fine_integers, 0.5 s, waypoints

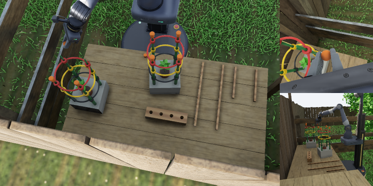R 547 -323 1069, 30 -52 -80, -86 -50 0, 22. Base. Camera 1077 239 2087, -31 -14 -94, -19 98 -8
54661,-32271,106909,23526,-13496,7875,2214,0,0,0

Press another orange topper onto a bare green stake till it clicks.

60152,-30576,111133,25297,-11050,8487,21,-2,-1,0
